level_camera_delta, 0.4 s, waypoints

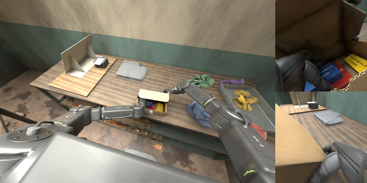R 203 623 404, -41 81 -42, -38 27 89, 81, tips 17 -13 102, 18 89 104, 3 89 105, -10 90 102, -24 88 86. L 78 634 370, 31 92 24, -16 30 -94, 75, tips 12 6 105, 17 -80 107, 3 -84 105, -10 -85 102, -23 -84 88. Base. Head 15 53. Camera 1488, 0 80 61, 100 0 0

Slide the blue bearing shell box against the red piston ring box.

R499505499501500500494t494507501i500500500m500500500r500500500l500500500 L500513503493502502501t500501499i500496499m500499500r500500500l500499500 B500500500
